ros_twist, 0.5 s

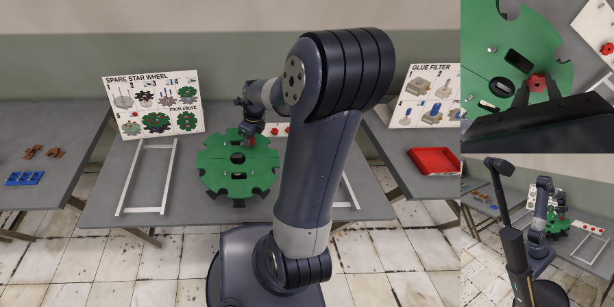R 474 49 172, 0 0 -100, 79 -61 0, 34. Base. Head -3 54. Camera 14 150 734, 58 -3 -81, -5 -100 0

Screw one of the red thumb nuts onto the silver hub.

twist: {linear: {x: 0.000, y: 0.000, z: 0.000}, angular: {x: -0.01, y: 0.00, z: -2.06}}
gripper: {position: 0.000}
cmd_vel: {linear: {x: 0.000, y: 0.000}, angular: {z: 0.000}}
head: {pan: 0.00, tilt: 0.00}
